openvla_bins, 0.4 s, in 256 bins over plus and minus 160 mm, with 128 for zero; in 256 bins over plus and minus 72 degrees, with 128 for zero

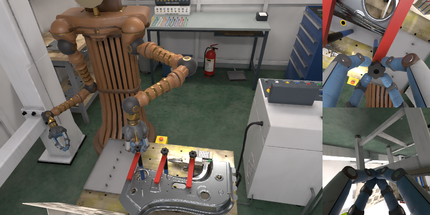R -699 297 1689, 54 83 -17, 70 -55 -45, 6, tips 0 -14 178, 11 -2 179, 1 11 179, -10 -1 179. L -126 212 1235, 5 79 62, -55 54 -64, 38, tips 0 29 179, 29 0 179, 0 -29 179, -29 0 179. Base. Camera 1233, -5 -78 -62

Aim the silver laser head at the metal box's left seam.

128 128 128 128 128 128 0 128 128 128 128 128 128 128 128 128 128 128 128 128 128 128 125 80 90 57 128 131 128 130 128 128 128 125 128 125 128 128 128 128 128
